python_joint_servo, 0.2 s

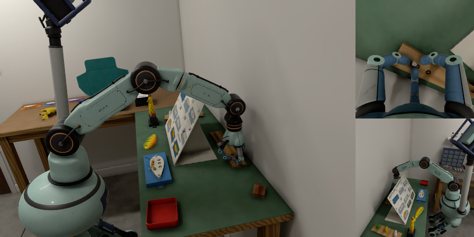R joints 7 46 66 2 59 -99, 606 -75 13, 0 0 -100, -3 100 0, 22, tips 0 -19 132, 17 10 133, -16 9 132. Torso joints 242. Base. Camera 238 -938 625, 15 91 -40, 97 -21 -10
arm.servo_j([0.121, 0.797, 1.154, 0.027, 1.029, -1.735])
arm.gripper.move(0.022)
arm.move_thumb(0.000, -0.019, 0.132)
arm.move_index(0.017, 0.010, 0.133)
arm.move_middle(-0.016, 0.009, 0.132)
torso.move(0.242)
base.move(0.000, 0.000, 0.000)

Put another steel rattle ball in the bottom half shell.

arm.servo_j([0.121, 0.800, 1.152, 0.028, 1.031, -1.735])
arm.gripper.move(0.012)
arm.move_thumb(0.000, -0.014, 0.133)
arm.move_index(0.013, 0.007, 0.133)
arm.move_middle(-0.013, 0.007, 0.133)
